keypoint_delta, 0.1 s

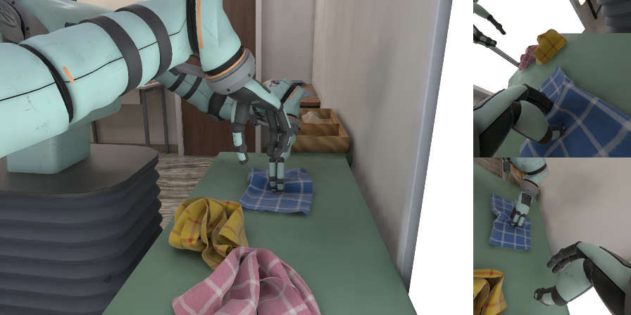R 30 143 492, 0 100 0, 84 0 54, 38, tips 12 14 105, 18 65 105, 3 65 106. L 84 285 728, 0 100 0, 16 0 99, 19, tips 14 -27 102, 18 -57 104, 4 -61 104. Base. Camera 297, 0 29 96, 100 1 0

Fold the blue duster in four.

R500500500497500498504500503t500500500i500500500m500500500 L500503500503499525496499480t499516503i500489501m500493502 B500500500
